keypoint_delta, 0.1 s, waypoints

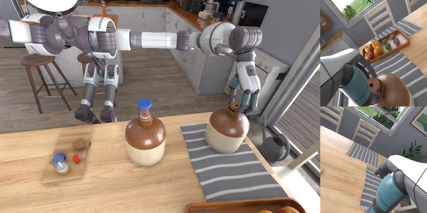R -701 190 445, 0 100 0, -5 0 -100, 119, tips 21 -14 152, 30 130 154, 6 130 155. L 318 381 475, 0 100 0, -21 0 98, 38, tips 21 -29 153, 30 -86 154, 6 -88 154. Base. Camera 604, 2 64 77, 100 -4 0

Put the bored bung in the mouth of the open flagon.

R500500500500499501500499501 L501502500503499487497499516t502476494i499514496m500510497 B500500500
